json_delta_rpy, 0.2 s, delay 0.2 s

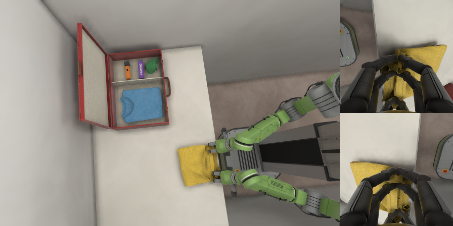R 429 -78 36, 41 3 -91, -91 1 -41, 0, tips 19 -8 145, 18 7 145, -18 5 144, -18 -5 144. L 428 69 34, 41 -3 -91, 91 1 41, 0, tips 18 9 146, 18 -7 144, -18 -5 144, -18 5 144. Base. Camera 659 -63 1257, -2 -19 -98, -99 11 -1

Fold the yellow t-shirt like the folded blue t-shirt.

{"right": {"position": {"x": 0.9, "y": 0.2, "z": 1.4}, "grip": 0.15, "thumb": {"thumb_x": 0.0, "thumb_y": -3.0, "thumb_z": 0.7}, "index": {"index_x": 0.0, "index_y": 2.4, "index_z": 0.5}, "middle": {"middle_x": 0.0, "middle_y": 1.3, "middle_z": 0.2}, "ring": {"ring_x": 0.0, "ring_y": -1.8, "ring_z": 0.3}}, "left": {"position": {"x": 0.5, "y": 0.0, "z": 2.0}, "grip": 0.15, "thumb": {"thumb_x": 0.0, "thumb_y": 2.4, "thumb_z": -0.2}, "index": {"index_x": 0.0, "index_y": -3.7, "index_z": 0.2}, "middle": {"middle_x": 0.0, "middle_y": -1.2, "middle_z": 0.2}, "ring": {"ring_x": 0.0, "ring_y": 1.5, "ring_z": -0.3}}}
